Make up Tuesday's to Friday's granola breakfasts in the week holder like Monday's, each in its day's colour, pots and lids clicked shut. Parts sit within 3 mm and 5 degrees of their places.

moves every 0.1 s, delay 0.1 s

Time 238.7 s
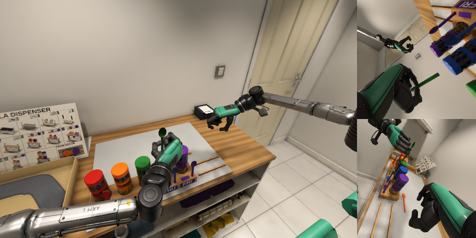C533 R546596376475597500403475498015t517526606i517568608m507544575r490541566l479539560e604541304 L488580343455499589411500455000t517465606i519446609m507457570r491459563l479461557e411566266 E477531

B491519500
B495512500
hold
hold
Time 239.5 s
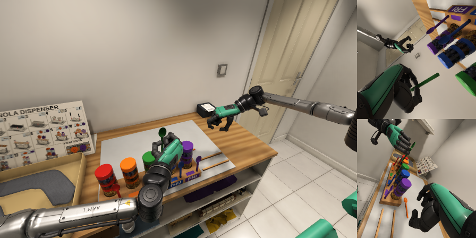C533 R545597376475597500403475498015t517526606i517568608m507544575r490541566l479539560e602541302 L488580343455499589411500455000t517465606i519446609m507457570r491459563l479461557e408566263 E477531

L499499499
hold
hold
hold
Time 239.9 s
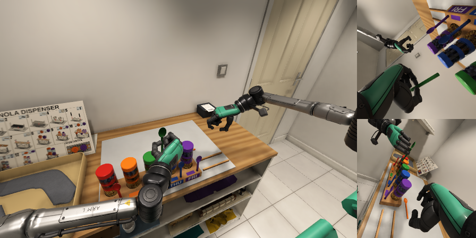C533 R545596376475597500403475498015t517526606i517568608m507544575r490541566l479539560e602541302 L488580343455499589411500455000t517465606i519446609m507457570r491459563l479461557e409566264 E477531

L500508499
L499518499
L498533498
L497543498e504517493
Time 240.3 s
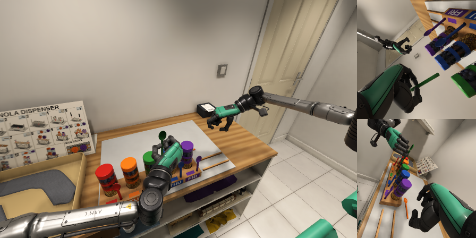C533 R545596376475597500403475498015t517526606i517568608m507544575r490541566l479539560e602541302 L488585343454499589411500454000t517465606i519446609m507457570r491459563l479461557e409567263 E477531

L496550497e505518493
L496550497
L496545497
L497536497
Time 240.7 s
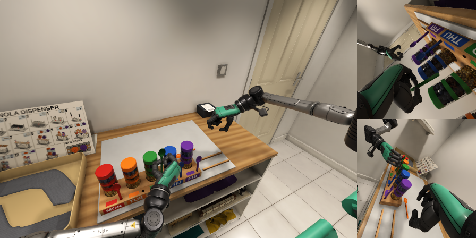C533 R545596376475597500403475498015t517526606i517568608m507544575r490541566l479539560e602541302 L486605342454499589411500454000t517465606i519446609m507457570r491459563l479461557e411575260 E477531

L499526498500501500500
L500517499
L500508500
hold
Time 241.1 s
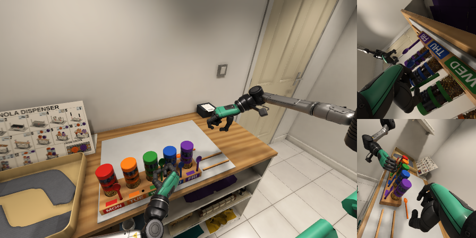C533 R545596376475597500403475498015t517526606i517568608m507544575r490541566l479539560e602541302 L485614342455499589411500455000t517465606i519446609m507457570r491459563l479461557e413580258 E477531

hold
hold
L500502499501499499500
L500505499502497498500e506504501
L500506498503496498500
